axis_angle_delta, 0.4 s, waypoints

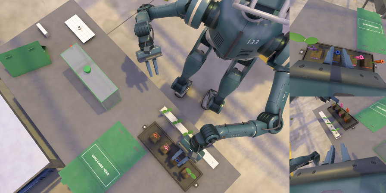R 395 -246 171, 47 60 -64, 79 -61 0, 20. L 677 54 105, 71 -21 -68, -28 -96 0, 25. Base. Camera 778 -52 1160, -25 -16 -95, -53 85 0

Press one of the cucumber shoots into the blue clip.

right position: 0.0 0.0 0.0
left position: 0.1 0.1 -0.2; rotation: -0.54 0.84 0.01 0.5; gripper: 4.2
base: 0.0 0.0 0.0
